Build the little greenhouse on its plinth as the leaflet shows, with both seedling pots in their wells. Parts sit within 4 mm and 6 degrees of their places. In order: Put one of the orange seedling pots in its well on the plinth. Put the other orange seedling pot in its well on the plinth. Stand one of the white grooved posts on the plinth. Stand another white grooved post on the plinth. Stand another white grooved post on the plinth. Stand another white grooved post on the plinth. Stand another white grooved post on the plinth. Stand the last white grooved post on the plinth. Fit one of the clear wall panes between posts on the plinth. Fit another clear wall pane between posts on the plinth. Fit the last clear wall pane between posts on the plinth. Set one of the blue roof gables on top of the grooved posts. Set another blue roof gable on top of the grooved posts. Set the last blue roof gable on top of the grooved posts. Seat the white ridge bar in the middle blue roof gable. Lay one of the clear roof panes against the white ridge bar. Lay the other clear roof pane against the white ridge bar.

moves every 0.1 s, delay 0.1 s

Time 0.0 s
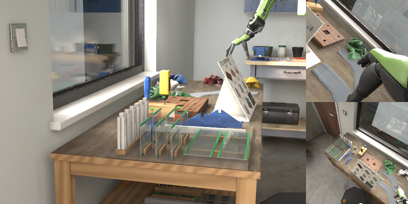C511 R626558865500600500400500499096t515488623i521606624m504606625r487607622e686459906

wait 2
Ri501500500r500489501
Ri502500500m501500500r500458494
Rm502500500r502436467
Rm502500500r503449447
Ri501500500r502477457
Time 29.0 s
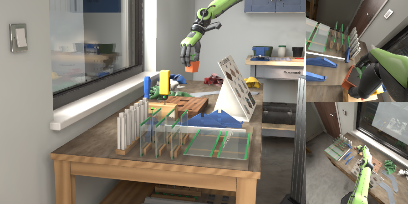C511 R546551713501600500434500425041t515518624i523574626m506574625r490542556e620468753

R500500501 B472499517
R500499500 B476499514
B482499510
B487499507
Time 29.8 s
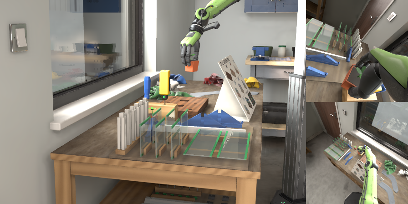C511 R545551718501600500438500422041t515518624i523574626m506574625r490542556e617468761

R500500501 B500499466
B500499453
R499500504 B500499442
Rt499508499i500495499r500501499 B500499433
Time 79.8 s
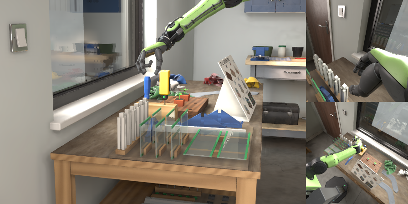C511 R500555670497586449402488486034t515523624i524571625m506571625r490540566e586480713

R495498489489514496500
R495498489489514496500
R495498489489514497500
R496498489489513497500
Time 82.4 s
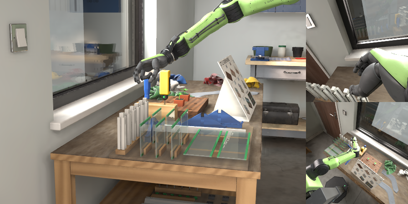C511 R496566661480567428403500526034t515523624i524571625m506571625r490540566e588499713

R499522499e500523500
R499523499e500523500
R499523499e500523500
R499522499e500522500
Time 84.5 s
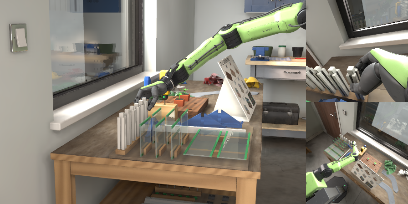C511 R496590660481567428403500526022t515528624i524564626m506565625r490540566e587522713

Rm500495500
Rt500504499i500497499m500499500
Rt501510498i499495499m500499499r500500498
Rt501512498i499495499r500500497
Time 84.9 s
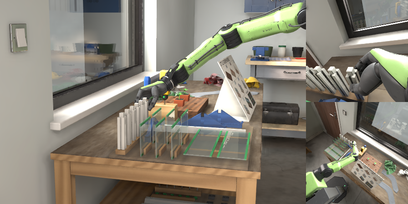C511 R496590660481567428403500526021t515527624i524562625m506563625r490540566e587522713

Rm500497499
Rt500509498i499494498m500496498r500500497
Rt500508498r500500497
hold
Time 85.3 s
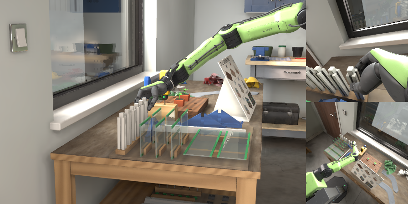C511 R496590660481567428403500526020t515528624i524563625m507563625r490540562e587522713

Rr500500497
hold
R500499500t501509498m499497499r500501497
R500495500e499495500
R500490499e500490500
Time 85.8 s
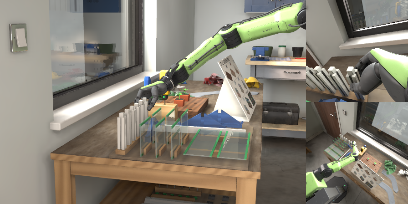C511 R496589660481567428403500526020t515528624i524562625m506563625r490541558e587521713

R501484499m500497499r500501498e500485500
R501479500e500479500
R501474500e499474500
R501471500r500501499e497470499
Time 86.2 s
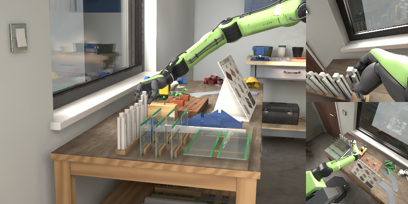C511 R496581660481567428403500526020t515528624i524562625m506563625r490542556e587513713

R501472500e498471499
R501474501e499474500
R502477501e500477500
R502477501e500479500
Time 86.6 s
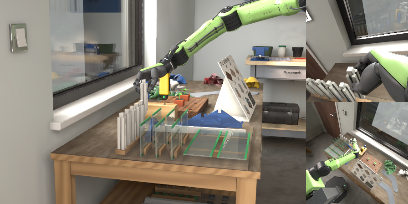C511 R495570660482568429403501526020t515528624i524562625m506563625r490543555e586501713

R502476500e500477500
R502476500e500477500
R502476500e499476500
R502477501e500478500
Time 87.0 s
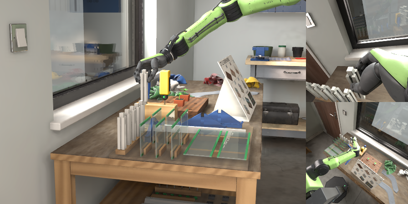C511 R495560660482568429403501526020t515528624i524562625m506563625r490543555e586491713

R502475501e499476500
R502476501e500477500
R502476500e500477500
R502476500e500478500
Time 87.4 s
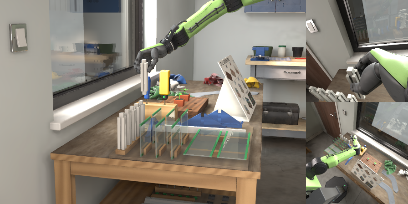C511 R495550660482568429403501526020t515528624i524562625m506563625r490543555e586481713

R502478500e501480500
R502483501e503486501
R501490501
hold
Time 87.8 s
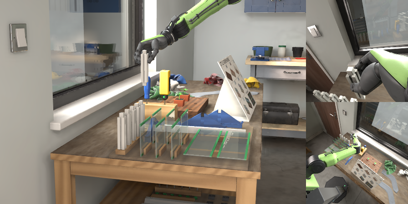C511 R496543661481567428403500526020t515528624i524562625m506563625r490543555e587475713

hold
hold
hold
hold
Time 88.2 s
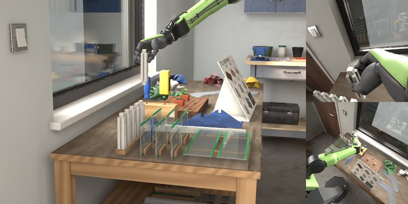C511 R496543660481567428403500526020t515528624i524562625m506563625r490543555e587475713

R500490501499496499500
R498482502498492497500
R497477502498490496500
R498477501498489495500
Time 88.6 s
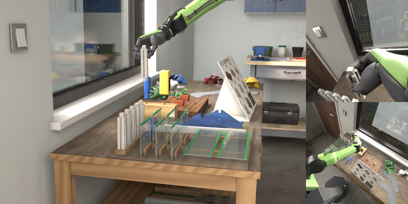C511 R495537661490566426401504517020t515528624i524562625m506563625r490543555e585469712

R500479500499491496500
R501486500500494497500
R501493500
R501498500
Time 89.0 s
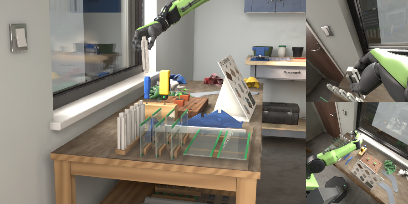C511 R496530661500566425401509507020t515528624i524562625m506563625r490543555e583464710

hold
hold
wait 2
B493500501
B482500501
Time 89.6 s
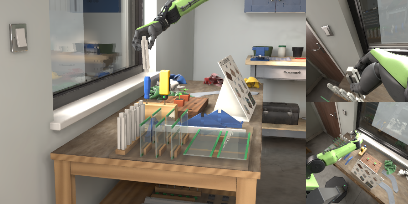C511 R496530661501566425401509507020t515528624i524562625m506563625r490543555e583464711

B469500502
R503497505499500500500 B458500503
B449500503
B442500504
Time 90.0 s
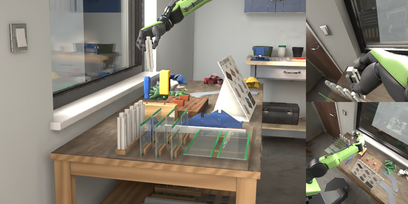C511 R503530673501566425401509507020t515528624i524562625m506563625r490543555e591464725

B436500504
B435499504
B436500503
B440500502
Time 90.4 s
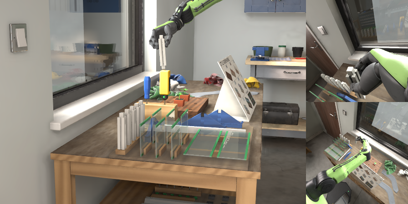C511 R516530694502565424401509505020t515528624i524562625m506563625r490543555e604464748

B446500502
B456500503
B466500501
B479500501
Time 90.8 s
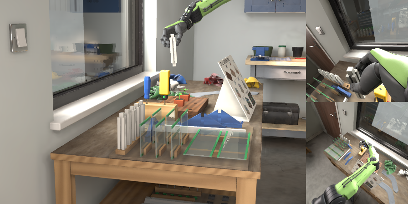C511 R526530714502565424401509505020t515528624i524562625m506563625r490543555e613464765

B491500500
B492500497
B483500492
B471500488
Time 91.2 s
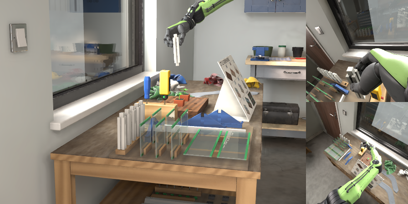C511 R528531717502566425401509505020t515528624i524562625m506563625r490543555e616464771

B459500484
B449501480
B442501477
R501499501 B437501477
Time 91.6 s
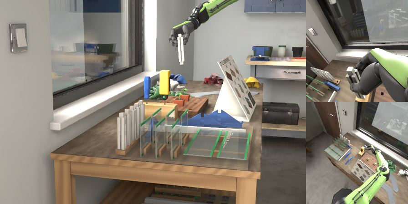C511 R538530746498565424401509511020t515528624i524562625m506563625r490543555e629464795

B435501477
B436501476
B439501476
B446501479
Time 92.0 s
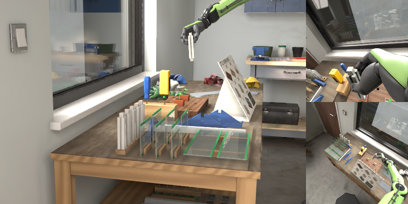C511 R553530783493565425402509517020t515528624i524562625m506563625r490543555e647464826

B454501482
R498501495 B463501487
R498501495 B475500491
B488500497
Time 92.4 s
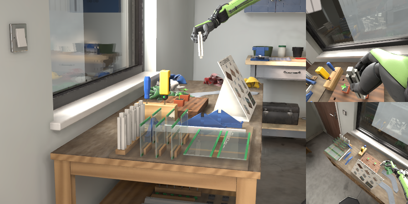C511 R566530809489565425403509522020t515528624i524562625m506563625r490543555e660464844

hold
hold
hold
hold
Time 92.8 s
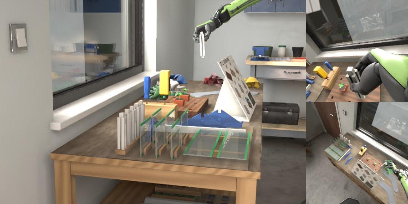C511 R566530810489565425403509523020t515528624i524562625m506563625r490543555e660464845

hold
R500509497501503505500
R499518492503506508500
R499514493503504506500
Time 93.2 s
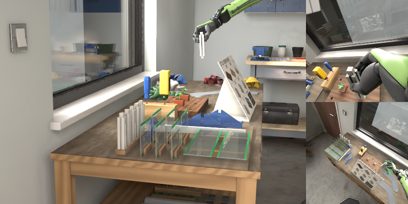C511 R566533810483566426403504526020t515528624i524562625m506563625r490543555e662468846

R499505497501502502500
hold
hold
hold
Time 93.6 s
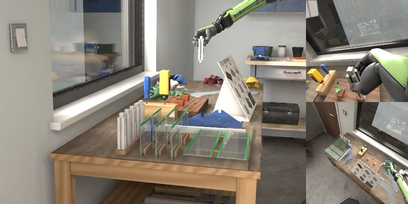C511 R566535808479566428404501529020t515528624i524562625m506563625r490543555e663470846

R500502500
R500508500e500508500
R500514500e500514500
R500519500e500520500
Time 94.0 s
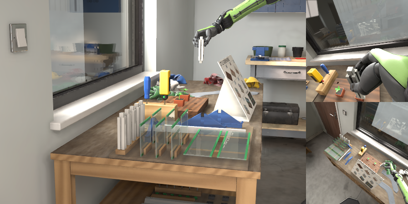C511 R566537808479566428404501529020t515528624i524562625m506563625r490543555e663471846

R500523500e501524500
R500527499e502528501
R500527499e502527501
R499525500e501525500
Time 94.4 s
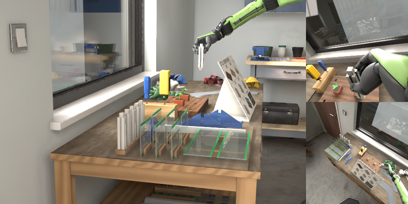C511 R566549808479566428404501529020t515528624i524562625m506563625r490543555e663484846

R499522500e500523500
R499523500e501524500
R499523499e500523500
R499524499e501524500
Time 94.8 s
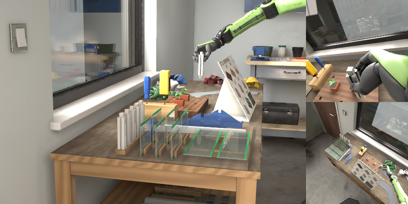C511 R566559809478566428404500529020t515528624i524562625m506563625r490543555e663494846

R499523500e500523500
R499523500e501523500
R498523500e500523500
R499523499e501524500
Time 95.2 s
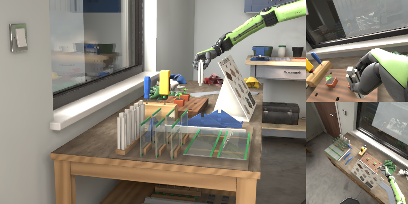C511 R566569809478566428404500529020t515528624i524562625m506563625r490543555e663504846

R499523499e500523500
R499523499e500523500
R499520500e499520500
R499516500e498516499
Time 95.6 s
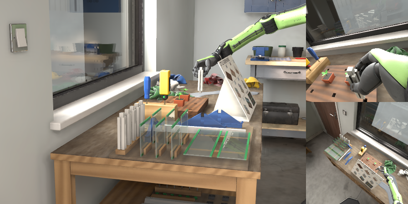C511 R566579808479566428404500529020t515528624i524562625m506563625r490543555e663514846

R499510500e498510499
hold
Rm500498500
hold
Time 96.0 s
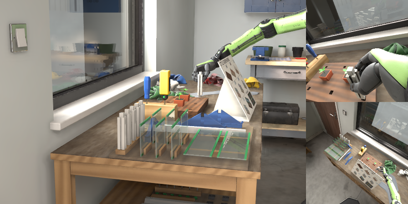C511 R566582808479566428404501529020t515528624i524562625m506563625r490543555e663516846

hold
hold
R501502500502501500500
R501504500503502500500
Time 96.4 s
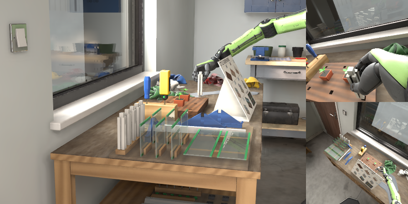C511 R566582809479566428404501529020t515528624i524562625m506564626r490543555e663516846

hold
R501501500
hold
hold
hold
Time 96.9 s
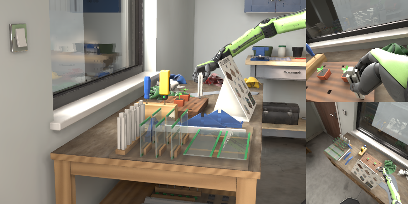C511 R566583809478568430405500530020t515528624i524562625m506564626r490543555e663516846

hold
R500501499
R500502500
R500502500
R500503500e499502500
R500504499e499503500
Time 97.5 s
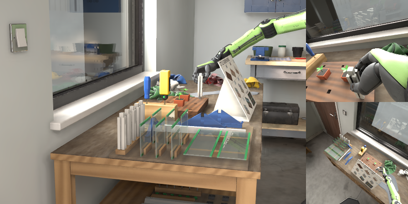C511 R566584809478568430405500530020t515528624i524562625m506564626r490543555e663517846

R500504499e499504500
R500504500e500503500
R501505500e500504500
R501504500e499504500
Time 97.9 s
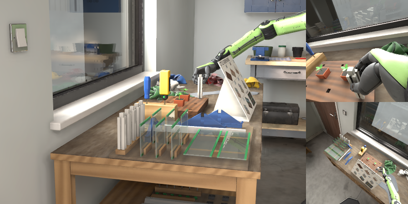C511 R566586808478568430405500530020t515528624i524562625m506564626r490543555e663519846

R500503500t503509498i500495499m500497499e500503500
R500502500
R500502500
hold
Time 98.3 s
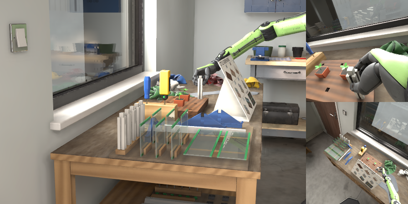C511 R566588809478568430405500530020t516528624i524563626m506564625r490543555e663520846

hold
hold
Rt500506499i499496499m500498499
Rt500502500i500499500m500499500
Rt500499500i500501500m500501500
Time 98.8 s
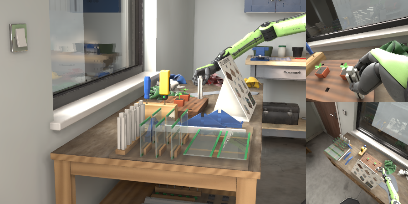C511 R566588809478568430405500530020t516528625i524563626m506564625r490543555e663521846

Rt500498500i500502500m500503500
Rt500497500i500504500m500504500
Rt500496500i500506500m500505500r500500501
Rt499495500i500507500m500505500r500498505
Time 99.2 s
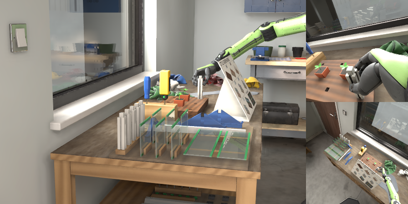C511 R566588809478568430405500530028t516525625i525567626m507568626r490543556e663521846

Rt499498500i499505500r500499505
Ri499502500r500499505
Rr500499506
hold
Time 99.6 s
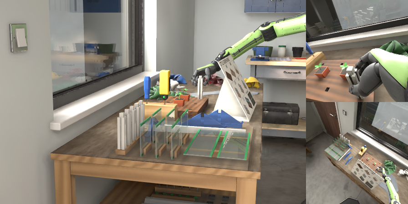C511 R566588809478568430405500530034t515522625i524571626m507571626r490541562e663521846

hold
hold
R500496499r500500501e499495500
R500489500e499488500
R501483500e500482500
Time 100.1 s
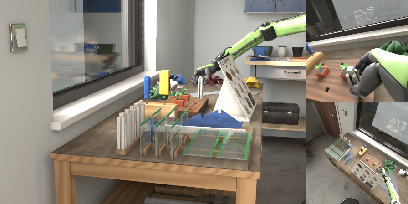C511 R566587808478568430405500530034t515523625i524571626m507571626r490540566e663518846

R502478500e499477500
R501473500e498473499
R501472500e497472499
R501474500e498474499
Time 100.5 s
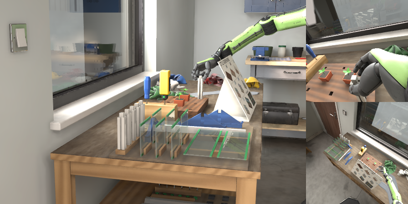C511 R566576808479568430405501530034t515523625i524571626m507571626r490540566e662508846

R502475500e499475499
R502476500e499476500
R503476500e500477500
R502476500e499477500
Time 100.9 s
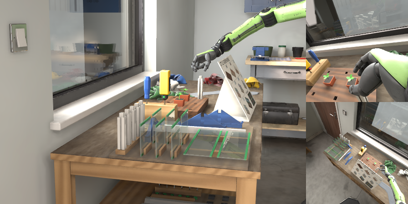C511 R566566808479568430405501530034t515523625i524571626m507571626r490540566e662497846

R502477500e500477500
R502477500e500477500
R502476500e499476500
R502478500e500478500
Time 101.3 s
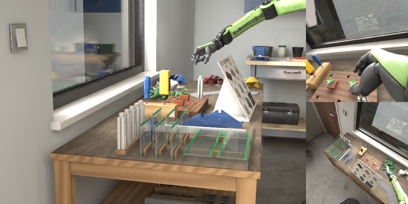C511 R566556808479568430405501530034t515523625i524571626m507571626r490540566e662488846

R502483500e502482501
R502490500e502489501
R501496500500500500500
hold
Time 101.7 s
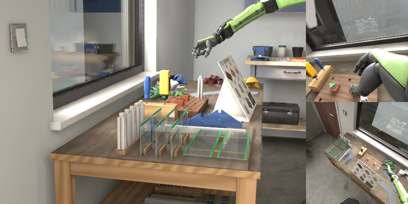C511 R566550809478568430405500530034t515523625i524571626m507571626r490540566e663483846

hold
hold
hold
B502500501
